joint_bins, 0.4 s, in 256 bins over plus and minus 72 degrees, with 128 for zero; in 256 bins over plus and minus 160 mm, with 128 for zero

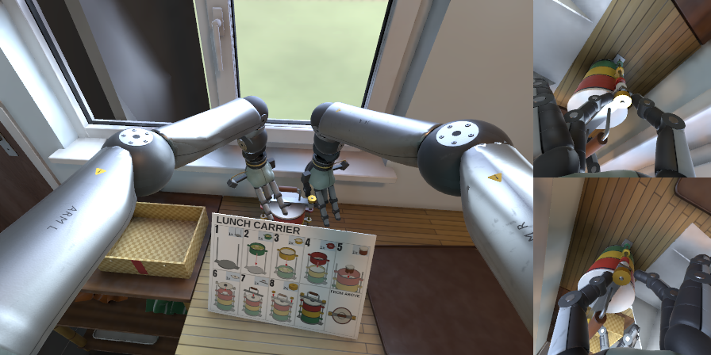R joints 96 3 -124 46 -62 27 -73, 711 -98 986, 8 6 -99, -85 -52 -10, 29, tips 0 -22 145, 23 97 134, 0 25 147, -23 102 129. L joints 90 1 -104 38 -72 10 -18, 714 59 987, 12 -9 -99, 84 54 5, 24, tips 0 22 145, 23 -101 131, 0 -20 146, -23 -102 129. Torso joints 829. Base. Head 4 41. Camera 142 6 1564, 75 5 -66, 7 -100 0

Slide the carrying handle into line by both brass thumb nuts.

128 128 128 128 128 127 129 11 128 146 119 128 123 133 128 98 114 128 123 132 128 128 128 127 128 129 127 11 128 109 119 128 132 131 128 154 113 128 133 132 128 128 128 128 128 128
